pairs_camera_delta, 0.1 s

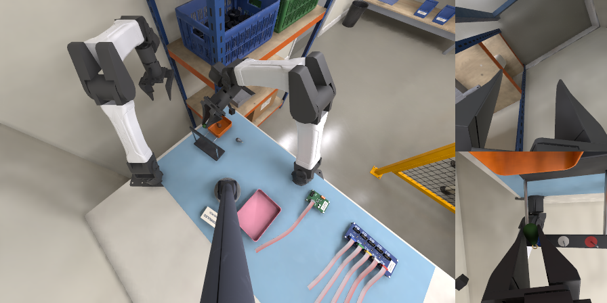R -90 -111 624, -68 71 18, 70 70 -16, 18. L -297 -239 677, -1 49 87, -100 2 -2, 75. Camera 620, 0 -41 -91

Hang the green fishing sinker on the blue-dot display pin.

R: position x=-3 y=+4 z=-3 rotation rx=-0.5 ry=-0.1 rz=-0.4 grip=-5 | L: position x=+0 y=+0 z=+0
